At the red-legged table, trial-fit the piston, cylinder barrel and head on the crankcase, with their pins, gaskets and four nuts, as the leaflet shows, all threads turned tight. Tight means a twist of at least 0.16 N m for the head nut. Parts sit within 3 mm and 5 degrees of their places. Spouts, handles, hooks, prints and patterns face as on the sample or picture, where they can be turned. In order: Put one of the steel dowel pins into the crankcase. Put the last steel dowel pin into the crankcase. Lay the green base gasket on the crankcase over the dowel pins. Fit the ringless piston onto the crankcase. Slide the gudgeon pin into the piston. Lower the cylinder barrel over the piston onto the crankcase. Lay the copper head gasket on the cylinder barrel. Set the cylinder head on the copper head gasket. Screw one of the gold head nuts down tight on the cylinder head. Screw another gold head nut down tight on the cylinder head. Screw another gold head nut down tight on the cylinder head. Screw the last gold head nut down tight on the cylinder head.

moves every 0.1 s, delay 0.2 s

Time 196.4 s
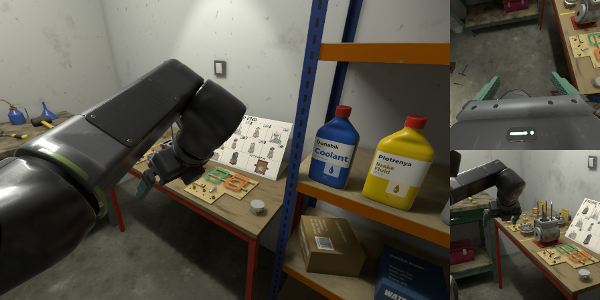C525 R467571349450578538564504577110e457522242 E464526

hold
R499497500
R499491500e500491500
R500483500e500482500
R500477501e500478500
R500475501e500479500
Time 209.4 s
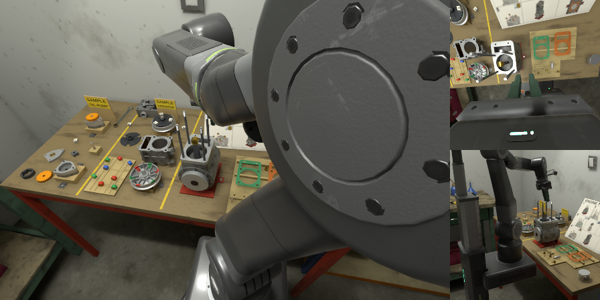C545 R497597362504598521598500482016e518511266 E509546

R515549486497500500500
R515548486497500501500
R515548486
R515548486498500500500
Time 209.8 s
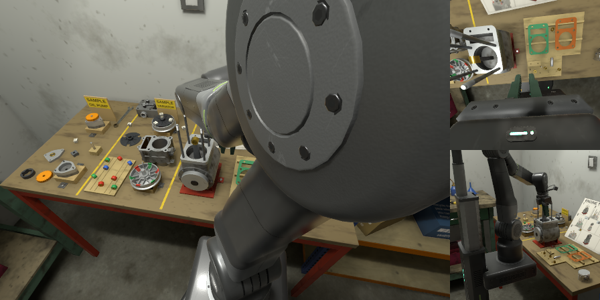C545 R503618356503598517598500482016e515510269 E509546

R515547486497500500500
R514547486497500500500
R514545487498500500500
R513540488498500500500
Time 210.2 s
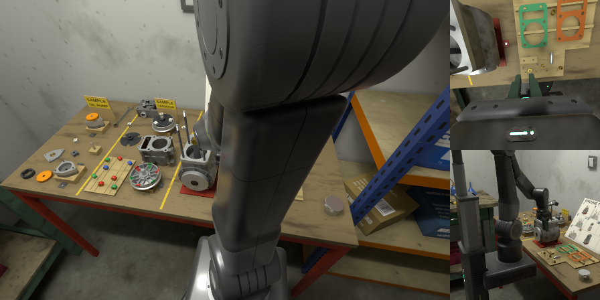C545 R510639350502599513598500482016e510509282 E509546

R509528492498500501500
R505517495
R503508497
hold
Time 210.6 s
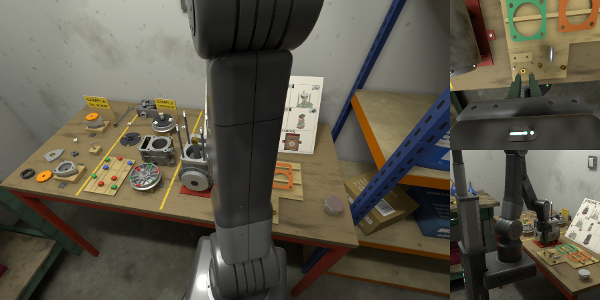C545 R514654346501599510598500482016e505511304 E509546

hold
hold
R504506502494503501500
R507513505487507502500
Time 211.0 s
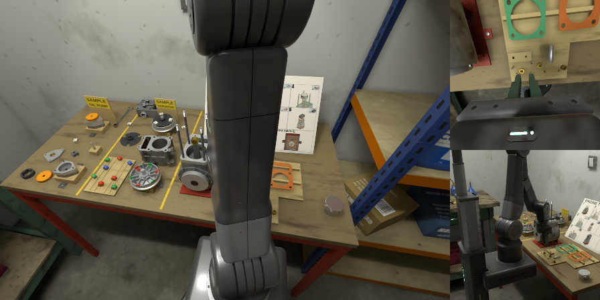C545 R515656345501599510598500482016e504511307 E509546

R510520509481511504500
R511523509479512506500
R509521507483510506500
R506516504489507504500
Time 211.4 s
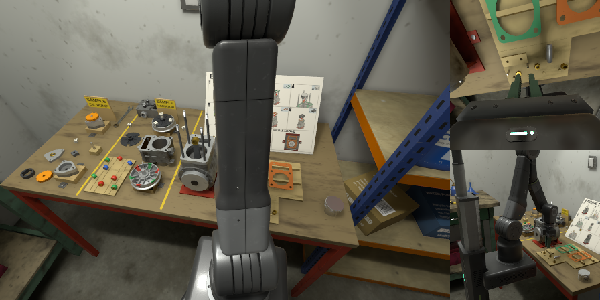C545 R518662348497599489595500470016e505516322 E509546

R502512501
R501510499499501500500
R500505499
R500501499500500500500
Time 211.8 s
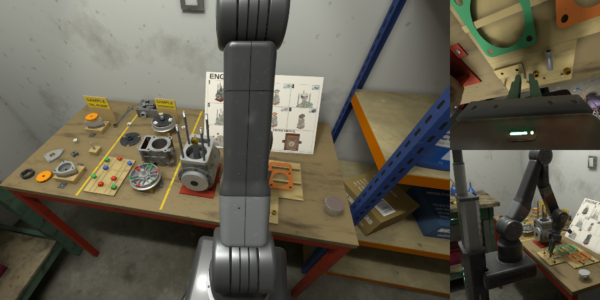C545 R520669349490597476593500462016e509524339 E509546

hold
hold
R500500500500500500484
hold
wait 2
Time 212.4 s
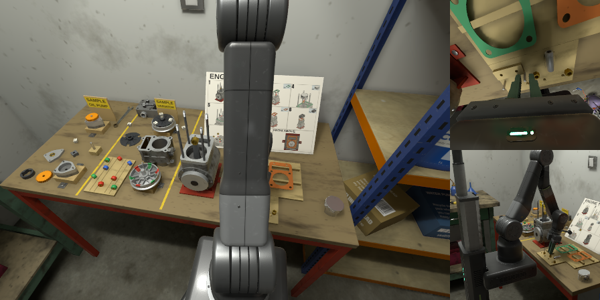C545 R520670349490597476593500462016e510525341 E509546

hold
hold
R500498499
R500489499
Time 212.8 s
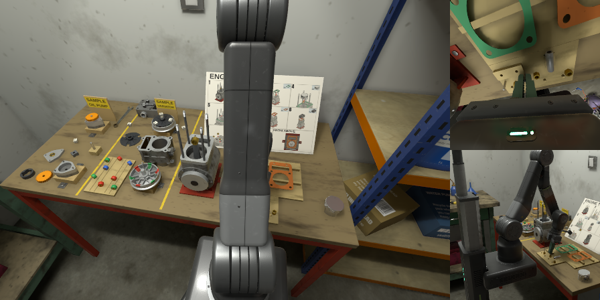C545 R520670349490597476593500462003e510525341 E509546

R499479501
R495470508500499500500
R491464517500498500500
R486461524500497500500
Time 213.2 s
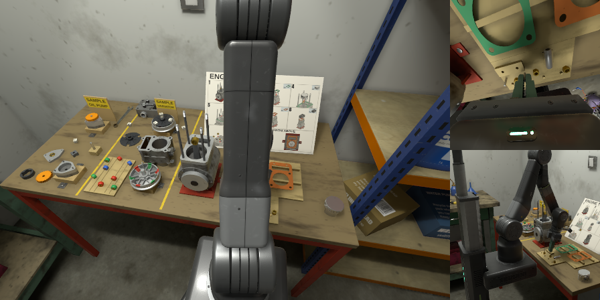C545 R520666350490597476592500462004e509522336 E509546

R484460529500496500500
R483459531500496500500
R483459532500496500500
R483459532500497501500
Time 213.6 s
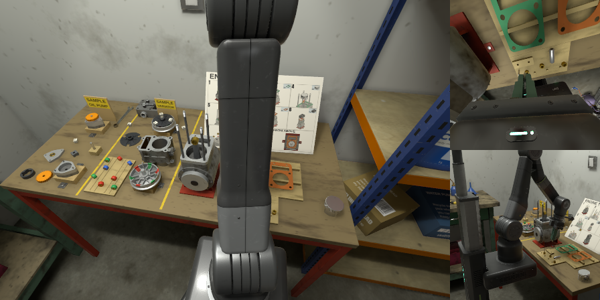C545 R515649360492597476594500466004e507516323 E509546

R481461532499497501500
R477466534499496500500
R472474537500495500500
R467485538500496500500
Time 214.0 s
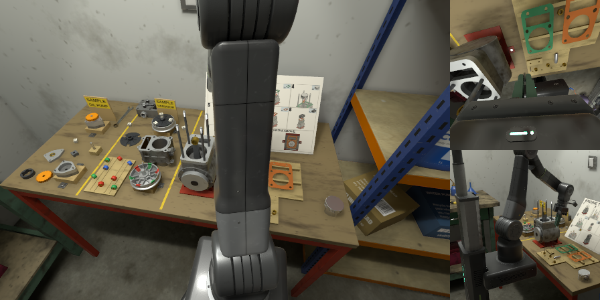C545 R507631374493597475596500471004e504514318 E509546

R463494537500497500500
R457499529500496501500
R453500519501496501500
R459502506501497500500
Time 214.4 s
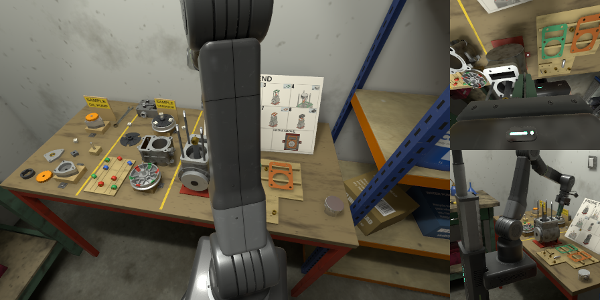C545 R493624390495596474597499477004e499518327 E509546

R469504497
R483507493500499501500
R494508493
R499505495
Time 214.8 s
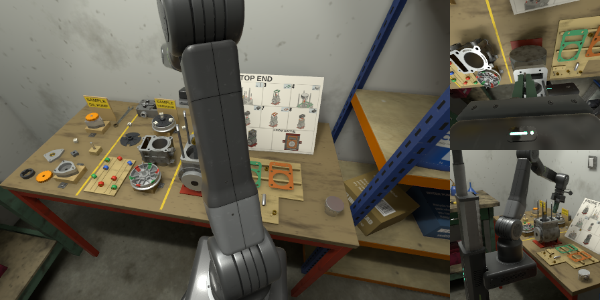C545 R477624395496597474598499482004e491521331 E509546

hold
hold
hold
hold
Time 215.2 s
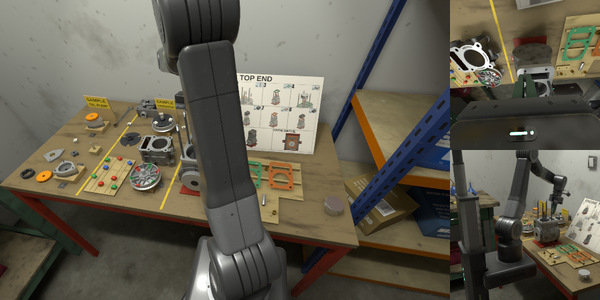C545 R474627393496596474598500482004e490521331 E509546

hold
R502499499
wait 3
R500502498
R500504497
R501504498
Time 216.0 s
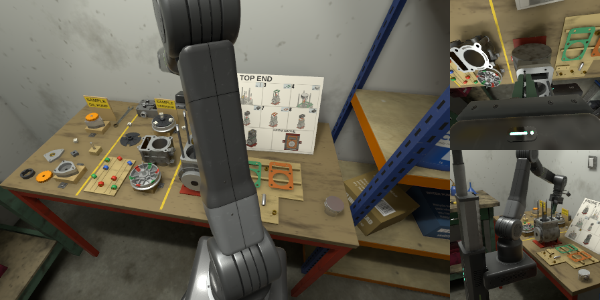C545 R474627393496596474598500482004e490521331 E509546

R501503498
hold
R501500499
R501500499
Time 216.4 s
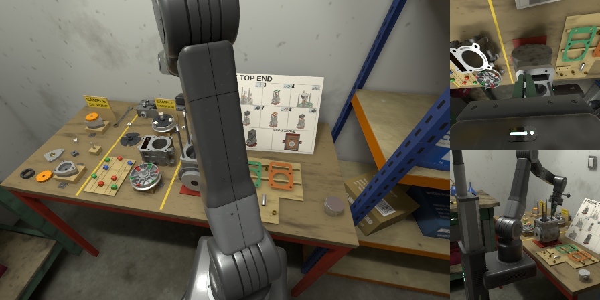C545 R474629393496597474598500482004e490521331 E509546

R500501498
hold
R500501499
hold
R501502500
R501504499
R501506499
R500506498
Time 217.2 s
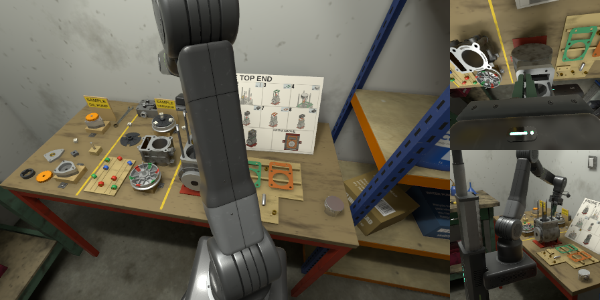C545 R474629393496596474598500482004e490522332 E509546

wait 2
R501504499
R502501499
R502501498
R501501498
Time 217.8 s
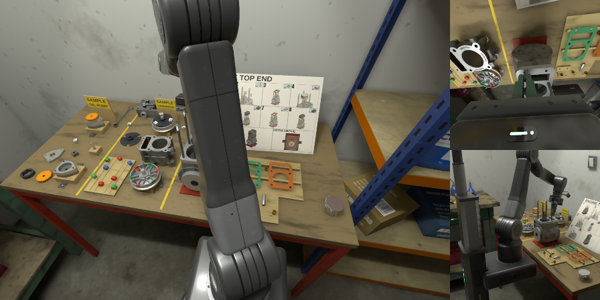C545 R474629393495596474598500482004e490522332 E509546

R499501498
hold
R499500499
R499500500
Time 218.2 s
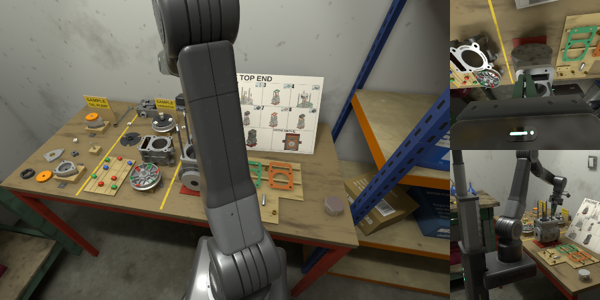C545 R474629393496597474598500482004e490521331 E509546

R500500501
hold
R502500500
R503500499
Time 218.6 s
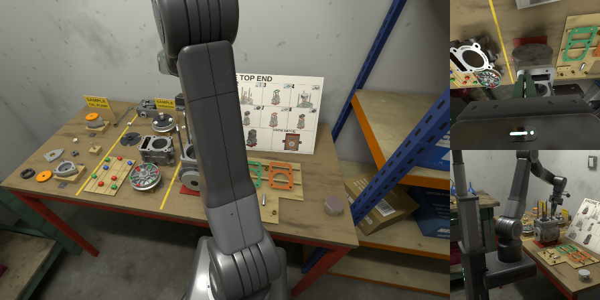C545 R474629393496596474598500482004e490522331 E509546

R503500498
R502500497
R501503497
R500505497
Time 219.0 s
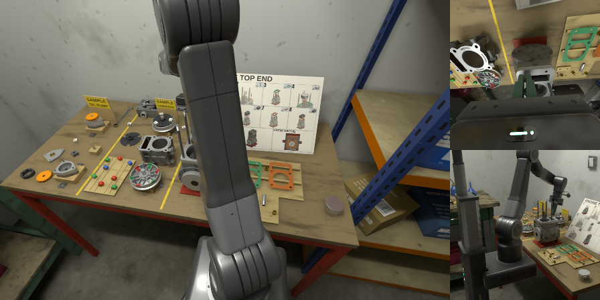C545 R474629393495597474598500482004e490522332 E509546

hold
hold
R501502497
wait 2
R501505497
R501509497
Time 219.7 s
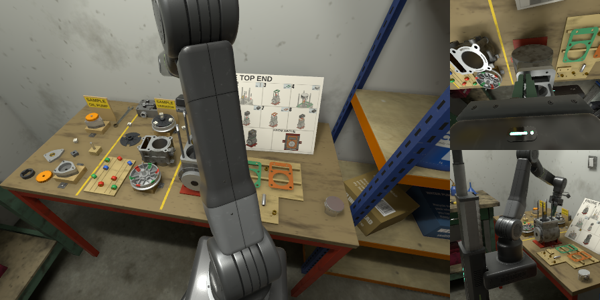C545 R474630393495597475598500482004e490522332 E509546

R501511497
R501512497
R500512497
R500514496
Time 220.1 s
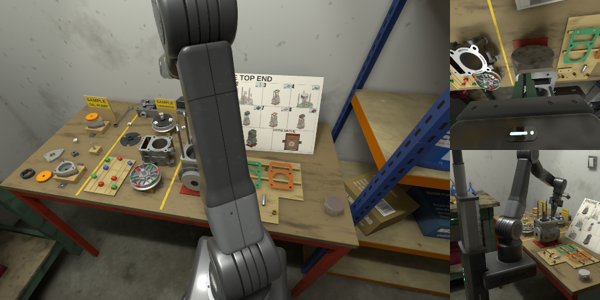C545 R474632393495597475598500482004e490522333 E509546

R500515496
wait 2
R501508497
R501502498499500500512
R501500498
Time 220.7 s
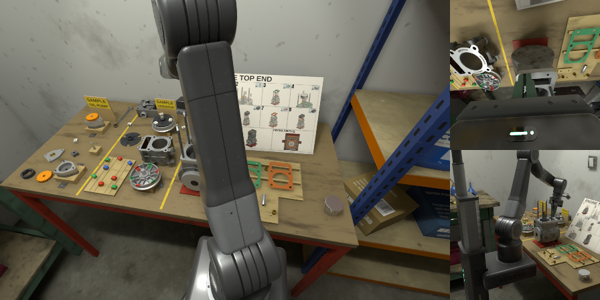C545 R474632394495597475598500482004e489522334 E509546

hold
hold
hold
hold
